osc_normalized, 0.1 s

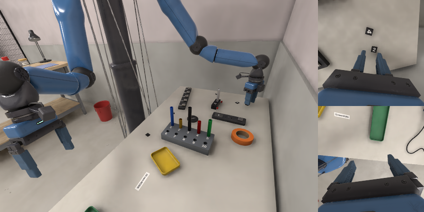R 490 -400 190, 24 2 -97, 73 -66 17, 94. L 487 527 33, 0 0 -100, 1 100 0, 32. Base. Camera 874 -249 486, -77 38 -52, 49 87 -9

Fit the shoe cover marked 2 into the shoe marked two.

[0.000, 0.000, 0.000, 0.000, 0.000, 0.000, -1.00, 0.000, 0.000, 0.000, 0.000, 0.000, 0.000, 0.31, 0.000, 0.000, 0.000]
